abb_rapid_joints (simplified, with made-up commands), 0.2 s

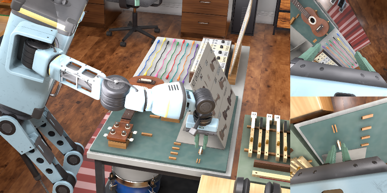R joints 97 30 -73 41 -98 82 111, 660 -341 856, 3 14 -99, -98 22 0, 18. L joints 151 58 -90 114 123 -110 87, 366 282 1210, 0 0 -100, -42 91 0, 110. Torso joints 438. Base. Camera 494 -1782 1878, -3 87 -49, 100 4 1
T_ROB_R: MoveAbsJ [97.0,29.6,-73.2,40.5,-97.9,81.9,111.3], v10, fine, tool0;
T_ROB_R: g_MoveTo 18.0;
T_ROB_L: MoveAbsJ [151.1,58.4,-89.7,114.4,123.1,-110.4,87.2], v10, fine, tool0;
T_ROB_L: g_MoveTo 110.0;
Set_torso [437.5];
Set_base [0.0,0.0,0.0];

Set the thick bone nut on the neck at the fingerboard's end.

T_ROB_R: MoveAbsJ [96.0,27.6,-73.5,38.0,-98.2,80.2,110.6], v100, fine, tool0;
Set_base [-0.1,0.2,0.0];
